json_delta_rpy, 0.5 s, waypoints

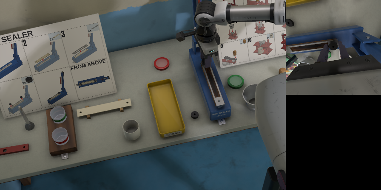R 745 162 95, 0 0 -100, 100 9 0, 33. Camera -313 453 1384, 60 -3 -80, -19 -98 -10

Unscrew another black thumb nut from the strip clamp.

{"arm": {"position": {"x": 0.0, "y": 0.2, "z": -0.1}, "rotation": {"roll": 0.0, "pitch": 0.1, "yaw": -53.3}}}
